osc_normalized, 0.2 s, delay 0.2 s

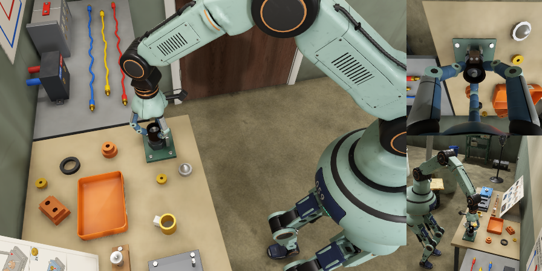R 495 -272 86, 0 0 -100, 48 88 0, 37, tips 0 -25 146, 22 13 146, -24 14 146. Base. Camera 483 319 794, -13 -60 -79, -98 22 0

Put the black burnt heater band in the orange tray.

[0.055, 0.060, 0.137, -0.001, -0.002, 0.006, 0.69, 0.000, 0.019, -0.010, -0.021, -0.011, -0.011, 0.022, -0.012, -0.014, 0.000, 0.000, 0.000]
